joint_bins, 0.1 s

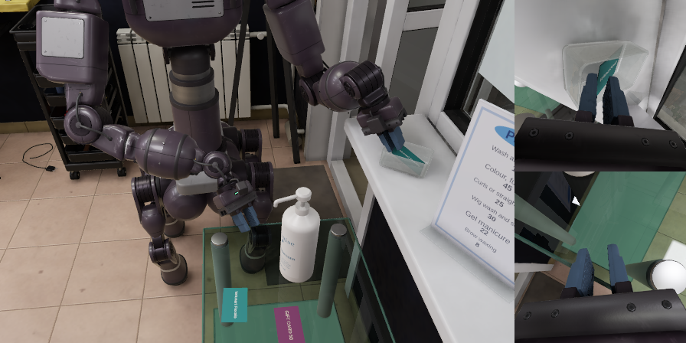R joints 39 14 -68 82 -7 -50 -122, 534 98 702, 63 35 -69, 50 -87 1, 21. L joints 13 21 13 118 -5 -100 -49, 525 458 906, 38 46 -81, 53 61 59, 12. Torso joints 233. Camera 1250 -7 1480, -76 14 -64, 18 98 0

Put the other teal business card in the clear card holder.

128 128 128 128 128 128 128 57 128 128 128 130 128 126 128 32 128
